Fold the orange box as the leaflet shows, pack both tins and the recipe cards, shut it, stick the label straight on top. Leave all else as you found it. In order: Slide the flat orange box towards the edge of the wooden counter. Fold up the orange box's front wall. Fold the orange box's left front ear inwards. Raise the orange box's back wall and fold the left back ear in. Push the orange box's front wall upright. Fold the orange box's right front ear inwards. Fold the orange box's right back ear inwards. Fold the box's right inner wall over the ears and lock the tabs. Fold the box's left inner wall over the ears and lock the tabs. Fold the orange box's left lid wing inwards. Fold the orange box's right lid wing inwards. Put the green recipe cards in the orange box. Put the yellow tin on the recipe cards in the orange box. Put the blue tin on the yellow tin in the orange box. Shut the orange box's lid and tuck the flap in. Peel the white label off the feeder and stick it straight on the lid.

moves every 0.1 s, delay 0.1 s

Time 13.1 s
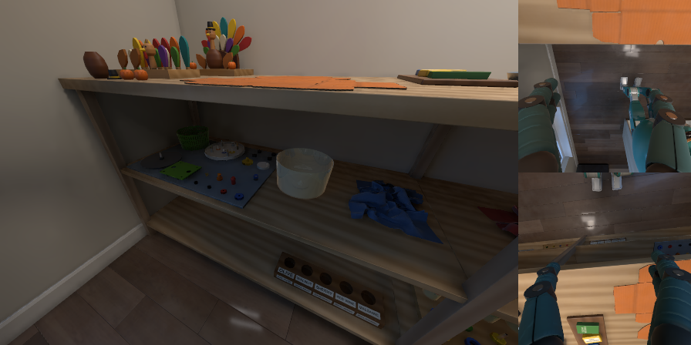C531 R553478298500600500412500548126t500425646i512574647m488574647e608430248 L453466345500600499588500452126t500575645i512426647m488426647e395431305 E529531

hold
R500496500e500503502 L500497500
R500488499501500500500e500505504 L500489499e499495501
R499480499501500499500e499500504 L499480498501500499500e499487500
R499473499501500499500e496494503 L499475499e499482499
R499472499e495491501 L499471499501500500500e501481501
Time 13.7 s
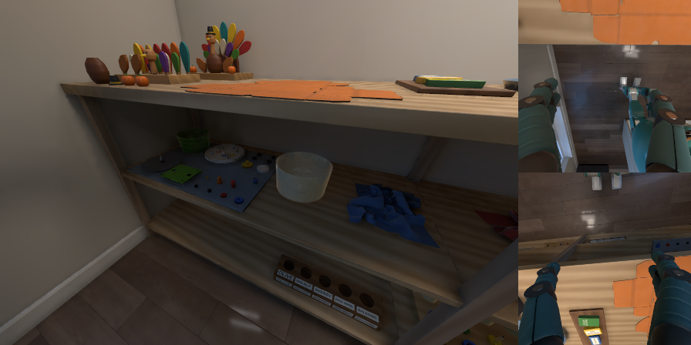C531 R552476296501600501412500548126t500425646i512574647m488574647e606436249 L452465343501600500588499452126t500575645i512426647m488426647e394432304 E529531

R500474500501500500500e494487498 L500473499501500500500e501479499
R500479500e494485496 L500479499e500479497
R500483500e494487495 L500483499e500482497
R499483500e492488495 L500484500e501484498
R500483501e490489494 L500483501e502485499
